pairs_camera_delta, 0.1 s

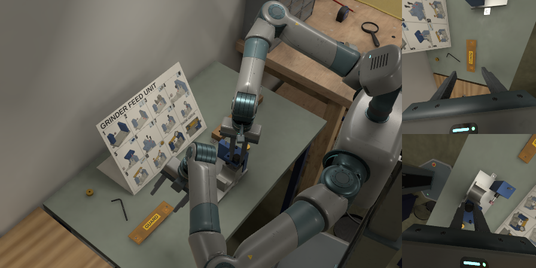R 125 80 1726, -4 65 76, -96 -23 15, 24. L -109 202 1536, -43 55 72, 79 61 1, 77. Camera 1487, 4 -65 -76

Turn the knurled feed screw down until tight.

R: position x=+1 y=+0 z=+0 rotation rx=-0.7 ry=+11.8 rz=+13.6 grip=-24 | L: position x=+0 y=+0 z=+0
